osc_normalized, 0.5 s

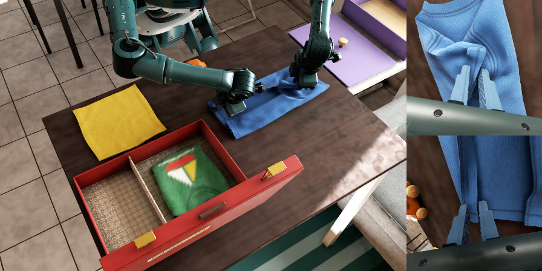R 440 -122 26, -50 2 -87, 86 -5 -50, 15. L 517 126 41, -28 15 -95, 81 -49 -31, 15. Base. Camera 1060 -591 924, -49 32 -81, 55 83 0

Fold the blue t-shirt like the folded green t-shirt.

[0.091, -0.005, -0.001, -0.002, -0.031, 0.000, 0.72, 0.083, -0.045, -0.002, -0.040, -0.084, 0.000, 0.73, 0.000, 0.000, 0.000]
